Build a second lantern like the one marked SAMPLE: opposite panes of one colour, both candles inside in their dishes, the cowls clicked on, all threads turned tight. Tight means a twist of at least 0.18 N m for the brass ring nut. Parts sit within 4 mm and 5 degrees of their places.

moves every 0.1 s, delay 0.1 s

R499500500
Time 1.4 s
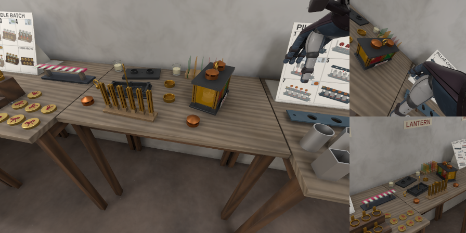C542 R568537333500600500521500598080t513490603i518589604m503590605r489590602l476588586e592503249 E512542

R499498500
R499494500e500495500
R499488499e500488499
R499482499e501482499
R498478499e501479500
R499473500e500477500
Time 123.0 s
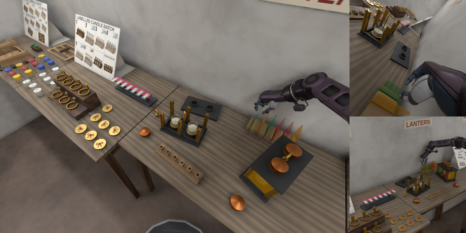C550 R589619359499600500424499565007t513525604i513554605m506537562r492534555l482533550e597559282 E504550

hold
hold
hold
R498505499500500499500t500504500i500496500
R498511498e498501503
R498514498t500504500i500496500e497503504
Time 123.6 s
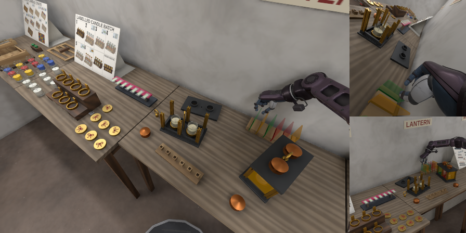C550 R589620359500600500424500565005t513527604i513552605m506536562r492534555l482533550e597559282 E504550

R499510499t500504500i501496500e498506502
R499507499t500504500i501496500e498505502
Ri501496500e499503500
Rt500504500i500496500
Rt500504500i500496500
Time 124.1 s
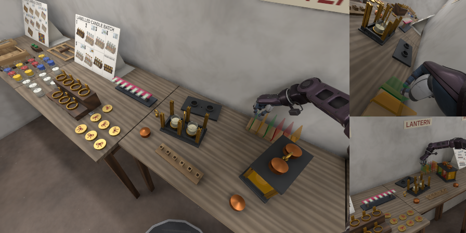C550 R589624359500600500424500565000t513532604i514546605m506536562r492534555l482533550e596561283 E504550

Rt500501500i500498500
Rt501504498i501494497m500500499r500500499l501500499
Rt501506497i502492496m500500497r500500497l501500498
R499497499t501509497i501493497
R498487499i501493498m500500497l500500498
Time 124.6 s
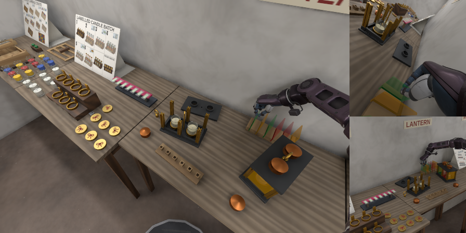C550 R589624359500600500424500565000t513533604i514544605m506537560r492534554l482533549e596561283 E504550

R496475499500501500500m500500497r500500498l500500498
R484469499500509500500r500500498
R469470499500519500500
R458470499500526500500i501492497m500500497r500500498l500501498
R453469499500528500500e503459494
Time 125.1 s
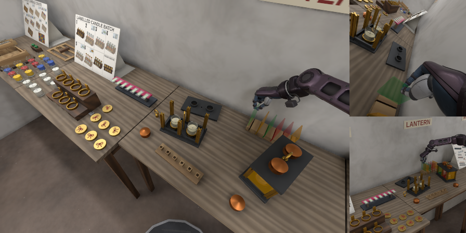C550 R581613359501600500436501577000t513534604i514545606m506537557r492534551l482533546e600554279 E504550

R453470498500529501500
R453472498500529501500m500501499r500501499l500501499e490461505
R455474498500530501500e487475510
R456476499500530501500e485486514
R456478500500529501500e480489519
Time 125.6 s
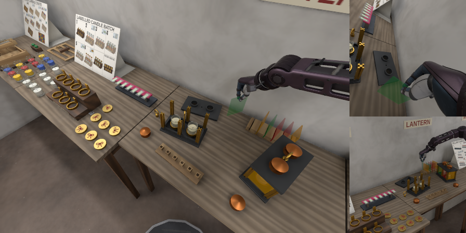C550 R560599358501600500480500598000t513534604i514545605m506537554r492534549l482535544e598536280 E504550

R453480500500529500500r500501499e472487525
R450485500500529500500e462484530
R450490499500529500500e455484531
R454497499500529500500e451486529
R460502498500528500500e449488526
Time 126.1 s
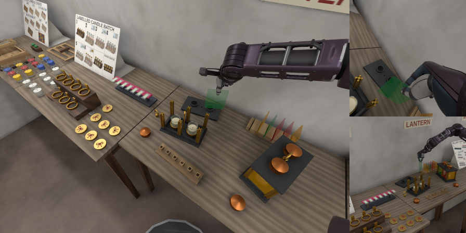C550 R537592359500600500528500596000t513534604i514545605m506538554r492535548l482535544e583529292 E504550

R467509499500522500500e453491521
R473514499500515500500e463498516
R483512499
hold
hold
